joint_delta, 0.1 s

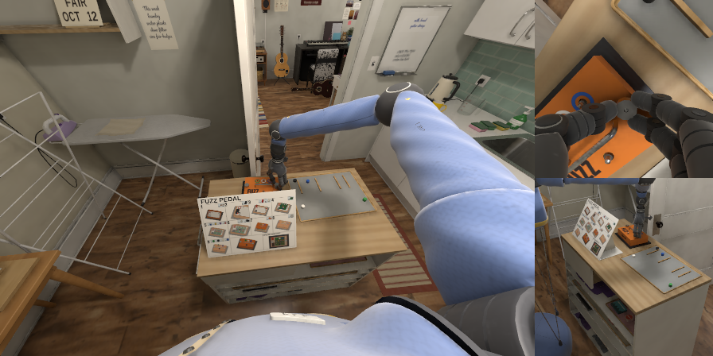R joints 90 27 -117 86 -63 1 -67, 820 -155 80, 0 0 -100, -80 -60 0, 13, tips 0 -19 174, 15 18 176, -15 16 176. Torso joints 872. Base. Camera 139 -15 867, 68 -9 -73, -13 -99 0

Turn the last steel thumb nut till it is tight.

R477510540495473480736487t500511495i500491497m500491497
